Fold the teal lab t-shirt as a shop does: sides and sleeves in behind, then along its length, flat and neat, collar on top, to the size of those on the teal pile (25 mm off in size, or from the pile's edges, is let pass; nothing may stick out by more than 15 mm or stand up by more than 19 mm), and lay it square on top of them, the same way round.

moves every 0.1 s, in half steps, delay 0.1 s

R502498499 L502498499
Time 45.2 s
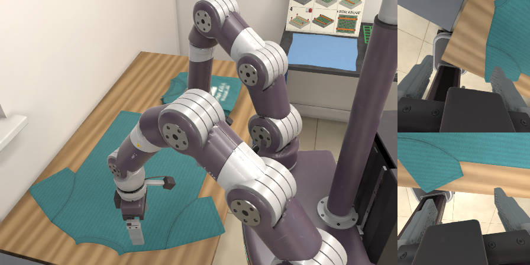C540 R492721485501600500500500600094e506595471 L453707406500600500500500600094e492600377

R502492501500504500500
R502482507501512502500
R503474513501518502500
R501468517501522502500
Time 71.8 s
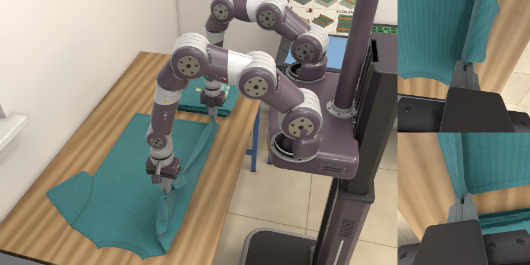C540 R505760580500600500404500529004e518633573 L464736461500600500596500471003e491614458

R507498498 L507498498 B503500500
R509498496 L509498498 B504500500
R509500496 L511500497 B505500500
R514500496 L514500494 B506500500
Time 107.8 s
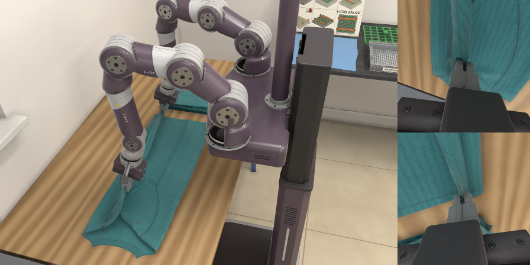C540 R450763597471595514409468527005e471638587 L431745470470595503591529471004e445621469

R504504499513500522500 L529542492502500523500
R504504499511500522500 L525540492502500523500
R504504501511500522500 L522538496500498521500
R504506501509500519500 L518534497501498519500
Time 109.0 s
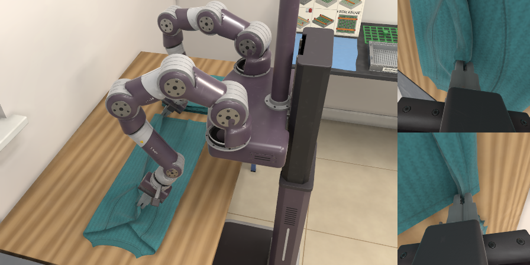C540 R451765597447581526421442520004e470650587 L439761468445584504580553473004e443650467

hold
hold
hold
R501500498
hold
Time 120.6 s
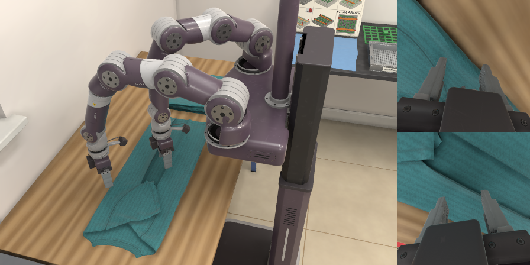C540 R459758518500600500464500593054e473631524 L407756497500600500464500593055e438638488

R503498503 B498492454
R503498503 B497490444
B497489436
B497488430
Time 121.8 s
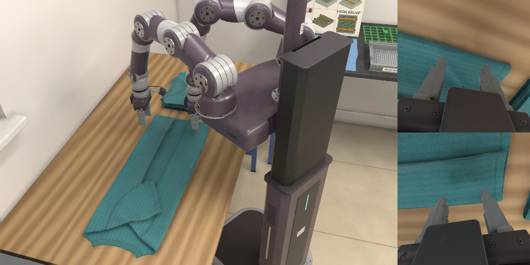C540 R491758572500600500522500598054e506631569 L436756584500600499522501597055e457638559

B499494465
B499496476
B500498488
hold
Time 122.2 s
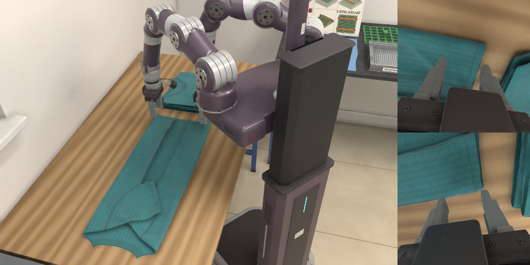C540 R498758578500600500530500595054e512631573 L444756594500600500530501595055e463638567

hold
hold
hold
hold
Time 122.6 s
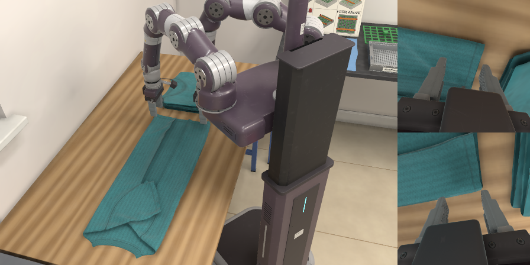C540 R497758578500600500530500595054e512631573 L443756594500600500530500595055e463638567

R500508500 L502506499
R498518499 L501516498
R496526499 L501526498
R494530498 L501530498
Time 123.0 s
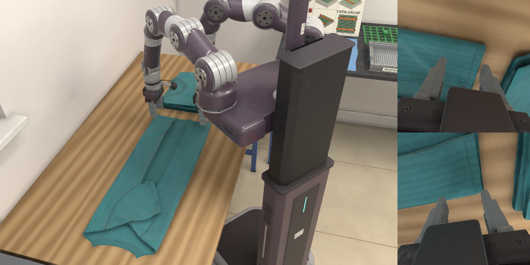C540 R497761578500600500530500595054e512633573 L443759594500600500530500595055e462640567

R494532498 L499530498
R494530498 L499528498
R496526499 L501526498502498501500
R496520499 L502520501
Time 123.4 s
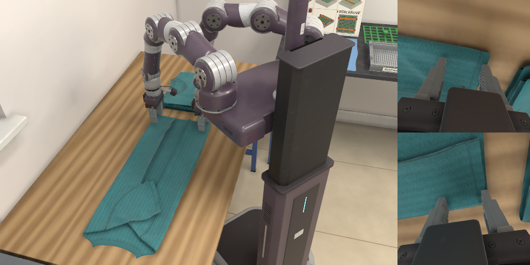C540 R495769578501600500530500596054e510642573 L443767593500600500529500596055e461648567

R498510499 L502510499
hold
hold
hold
hold
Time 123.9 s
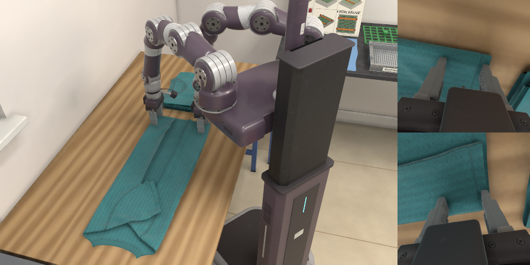C540 R494770577500600500530500596054e509643573 L443768593500600500529500596055e461649567

hold
L502498501
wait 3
R502500499 L502498501
R502502499 L502500501
R502504501 L502504501
R502504501 L502504499
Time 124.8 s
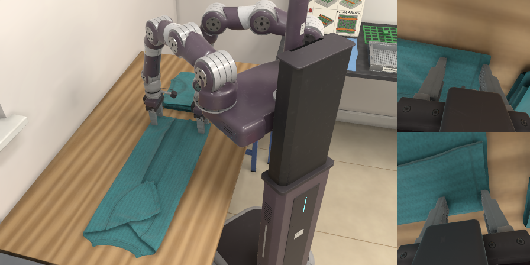C540 R494771577500600500530500596054e509644573 L443769594500600500529500596055e461650567

R502504499 L502504499
R502504499 L502504499
R502504501 L502504501
R502504501
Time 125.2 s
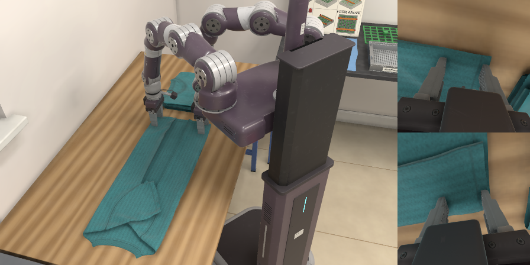C540 R494772577500600500530500596054e509645573 L443770593500600500529500596055e461651567

R502504499 L502502499
L502504499
hold
hold
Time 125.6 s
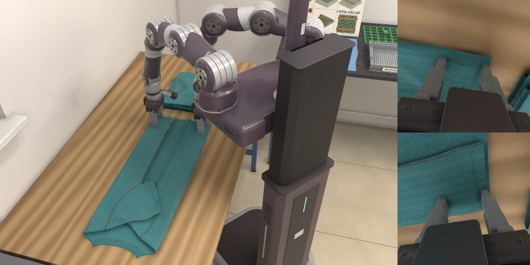C540 R494772577500600500530500596054e509645573 L443770594500600501529499596055e461651567

L502504499
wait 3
R502504501499500502493 L502504499498500499493
hold
R502504499500500500493 L502504499500500500493
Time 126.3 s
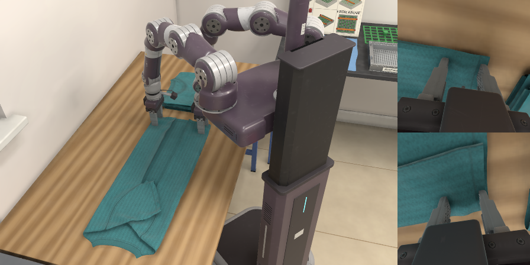C540 R494772578499600500530500596048e509645574 L443770594500600500529500596048e461651567

hold
R502504499498500499493 L503504497498500499493
hold
R504504499500500500493 L502504499500500500493
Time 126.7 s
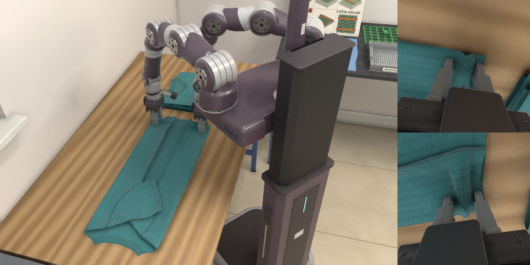C540 R494772578500600500530500596035e509645574 L443770594500600500529500596035e461651567

hold
R502504499500500500493 L503504497498500499493
hold
R502504499500500500493 L503504497500500500493
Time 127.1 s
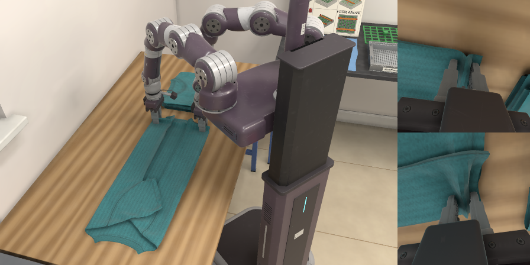C540 R494772578500600500529500596022e509645573 L443770594500600500529500596022e461651567

hold
R504504499500500500494 L502506499500500500494
hold
R504504499498500499496 L503504497498500499496
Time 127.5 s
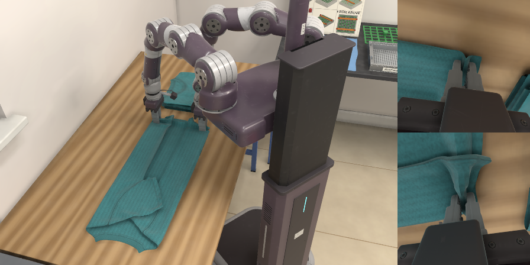C540 R494772578500600501529500596012e509645573 L442770594500600501529499596011e461651567

hold
R504504499500500500497
hold
R504504499500500500497 L502504499499500502497
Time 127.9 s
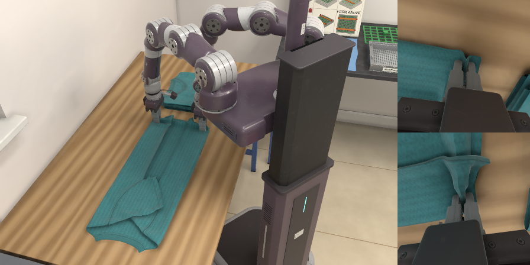C540 R494772578499600500529500596008e509645574 L442770594500600500529500596008e461651567

hold
L502504499500500500500
hold
hold
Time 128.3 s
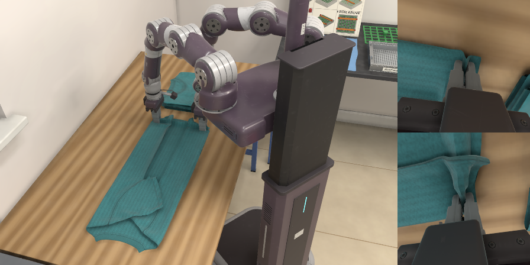C540 R494772578499600500529500596008e509645574 L442770594500600500529500596007e461651568

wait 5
R504506499 L502506499
hold
hold
hold
R504494499 L504494499
R506482502 L506482502
R507470506499500498500 L505470505
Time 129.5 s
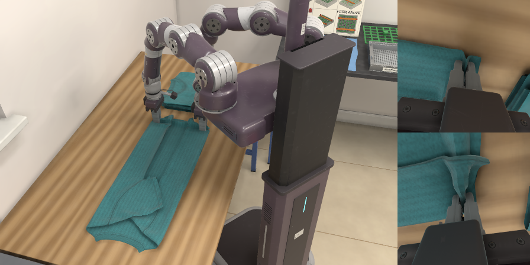C540 R494771578499600500529500596008e509644574 L443769594500600500529500596007e461651568

R508462508 L504460507
R508456508 L506454510
R507454510 L507452510
R506450514 L506450514
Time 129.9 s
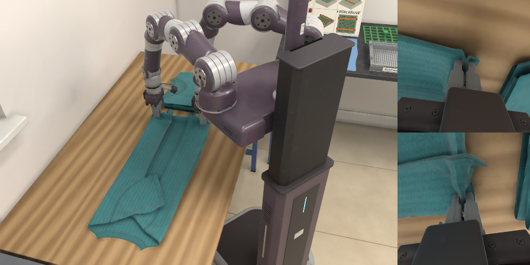C540 R495764579500600500529500596008e511637575 L443762595500600500529500596007e462644568

R508448517 L508448517
R511446522 L509444521
R511446526 L510444524
R513444528 L511444528
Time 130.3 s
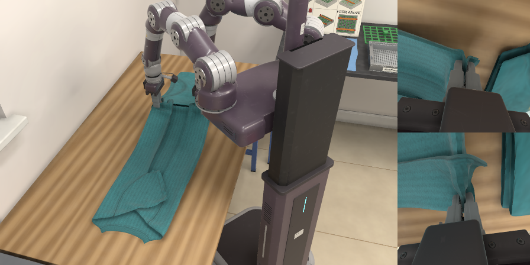C540 R496753583500600500529500596008e515627577 L444751599500600500529500596007e465635568

R513444528 L512444532
R512446530 L511442534
R514448533 L512446532
R513450535 L514448533
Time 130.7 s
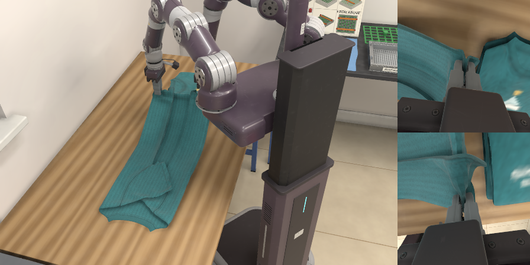C540 R499741590500600500529500596008e521616581 L446739606500600500529500596007e469627568

R514452533 L513452535
R513456535 L513454535
R513458535 L513458535
R514462533 L511460534
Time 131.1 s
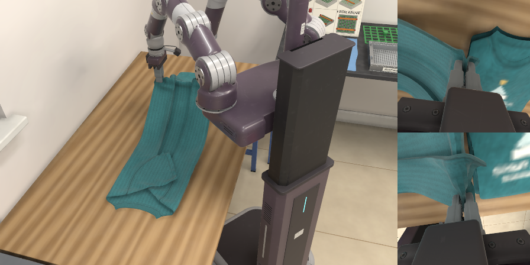C540 R501729599500600500529500596008e529606585 L449727614500600500530500596007e473623569

R512464532 L512464532
R512468530 L512468530
R511472528 L511472528
R510478524 L510478524
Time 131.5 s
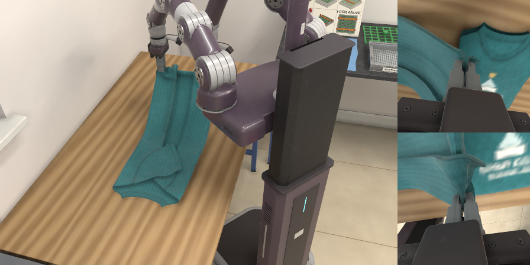C540 R504722606500600500530500596008e534602587 L451720622500600500530500596007e476623570

R507482519 L507482519
R506490510 L506488510
hold
R501498498
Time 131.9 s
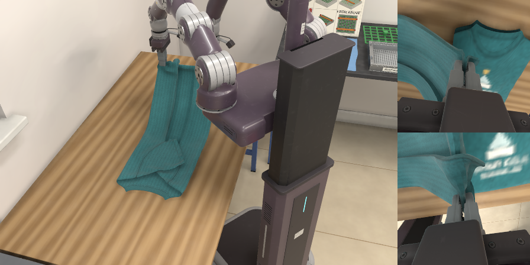C540 R505719610501600500530500596008e536601588 L453717626500600500530500596007e477624571

hold
hold
hold
L501500498
hold
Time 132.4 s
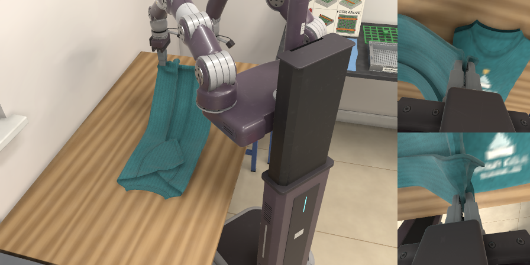C540 R505719610501600500530500596008e536601588 L453717625500600500530500596007e476624571

hold
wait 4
B496505500
B488514500
B480524500
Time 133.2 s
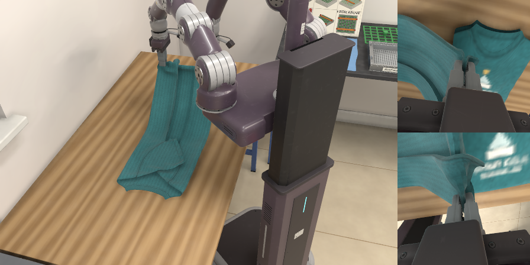C540 R504719609501600499530500596008e535601585 L452717625500600500530500596007e475624568

B472533500
B467540501
B463545501
B460548500
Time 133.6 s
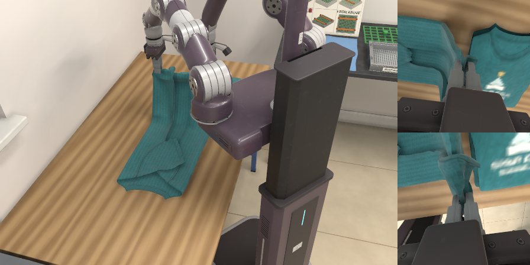C540 R498719588501600500529500596008e528601564 L446717604500600500529500596007e469623547

L500500500 B460548500
B462545501
B465541501
B470536501
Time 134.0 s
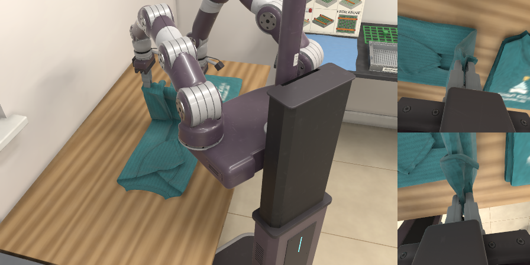C540 R491719566501600500529500596008e522601545 L439717581500600500529500596007e463624528

B478528500
B486518500
B493507500
hold
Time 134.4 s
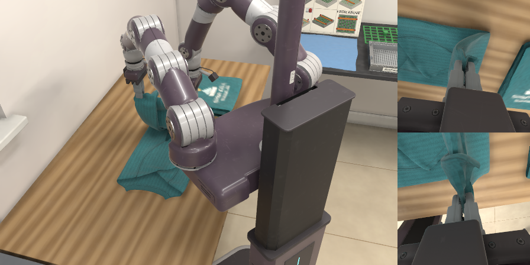C540 R486719549501600500529500596008e517601529 L433717565500600500529499596007e458624512

hold
hold
hold
hold
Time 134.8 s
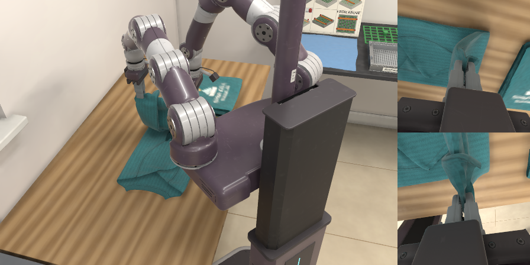C540 R487719551501600500529500596008e517601529 L434717566500600500529500596007e458624512

hold
hold
hold
hold
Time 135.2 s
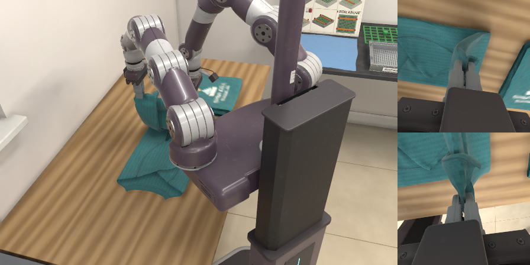C540 R486719550501600500529500596008e517601529 L434717566500600500529500596007e458624512

hold
hold
hold
R499506489 L499506489
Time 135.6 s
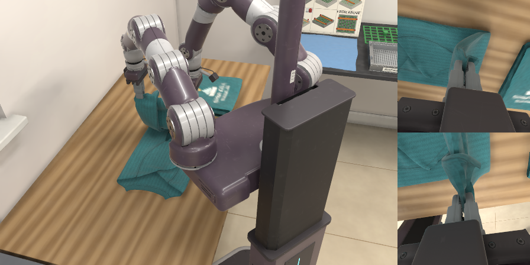C540 R486719550501600500529500596008e517601529 L434717566500600500529500596007e458624512

R498514479 L498514479
R497520472 L495518472
R497524468 L495522467
R494528463 L496528463
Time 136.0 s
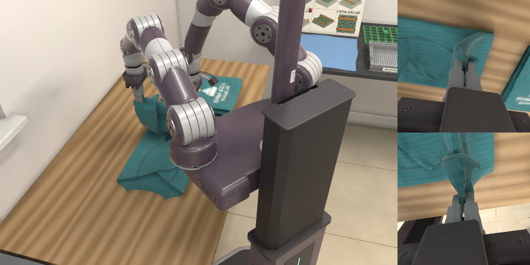C540 R485723546501600500529500596008e514603527 L433721561500600500529500596007e457622510

R492532460 L494530461
R491534458 L490534460
R491538456 L491538458
R490540454 L490540454
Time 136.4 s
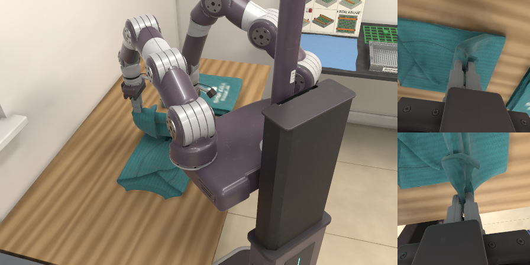C540 R483730537501600500529500596008e508609523 L431728553500600500529500596007e454623509

R490542454 L490540454
R490542454 L490542454
R490544456 L488544453
R488546455 L490546456
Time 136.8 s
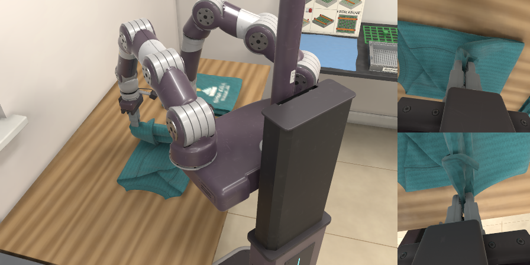C540 R481740527501600500529500596008e502616518 L429738543500600500529500596007e450626507

R488546455499500502500 L489546457
R488544459 L491544458
R490542462 L491542458
R492540462 L491540464
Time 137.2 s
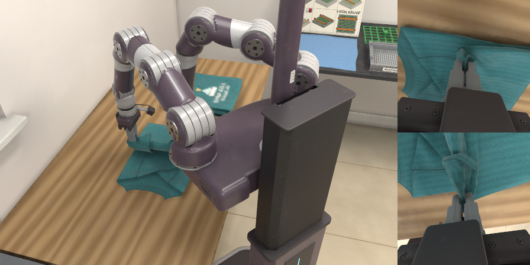C540 R478749519501600500529500596008e497623514 L426747535500600500529500596007e446630506

R493538465 L493538467
R492536471 L494534469
R493532473 L493530473
R496526476 L496526478
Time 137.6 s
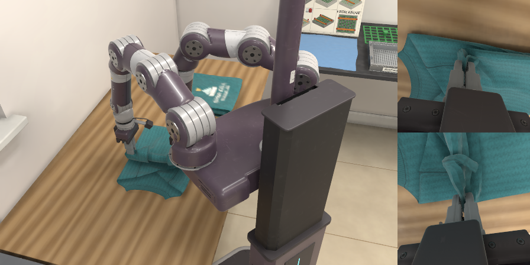C540 R476758512501600500529500596008e493632508 L424756528500600500529500596007e442636504

R497518482 L497520482
R499510489 L499510489
L503502497
hold
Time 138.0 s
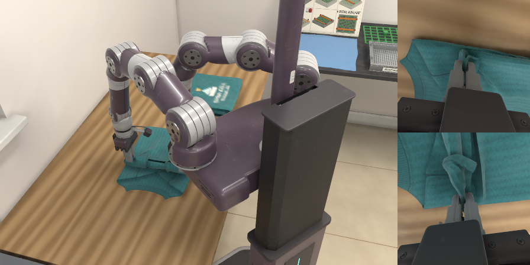C540 R475763508500600500529500596008e491636505 L423761524500600500529500596007e440640503

L502498499
hold
hold
R500500492 L500498492
R500502485499498502500 L497498487
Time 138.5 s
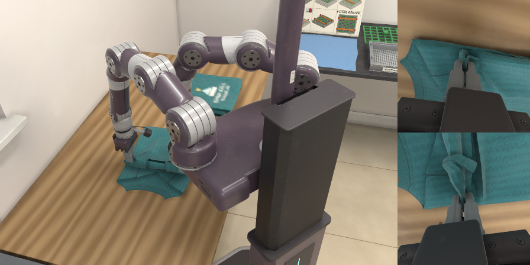C540 R475763508500600500529500596008e491637505 L423761524500600500529500596007e440640503

L499498489
R501498496
hold
hold
